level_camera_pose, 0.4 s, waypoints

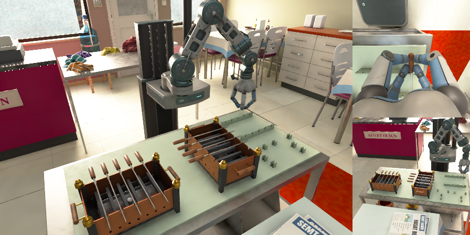R 341 561 1120, 0 100 0, 96 0 -28, 19, tips 0 -19 156, 19 0 156, 0 19 157, -18 0 157. Base. Camera 623, -2 49 87, 100 3 0
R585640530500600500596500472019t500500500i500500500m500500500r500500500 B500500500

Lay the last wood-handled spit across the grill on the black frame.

R579618517500600500599500486005t500514492i476500486m500475485r525500485
